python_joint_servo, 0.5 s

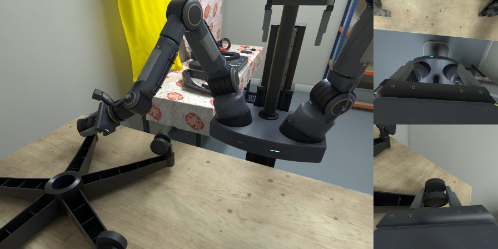R joints -3 33 -28 99 -99 47 103, 513 -542 71, 26 -85 -46, -80 -46 39, 49. L joints -57 16 -7 67 -12 113 47, 309 30 361, 0 0 -100, 0 -100 0, 110. Torso joints 482. Camera 933 47 463, -77 -38 -52, -43 90 -1
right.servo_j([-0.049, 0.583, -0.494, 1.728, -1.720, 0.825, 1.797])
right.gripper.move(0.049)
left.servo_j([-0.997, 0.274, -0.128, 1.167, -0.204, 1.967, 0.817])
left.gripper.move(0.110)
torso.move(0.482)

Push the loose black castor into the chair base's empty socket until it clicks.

right.servo_j([-0.059, 0.580, -0.490, 1.711, -1.686, 0.841, 1.745])
right.gripper.move(0.039)
left.servo_j([-0.999, 0.272, -0.127, 1.172, -0.204, 1.965, 0.819])
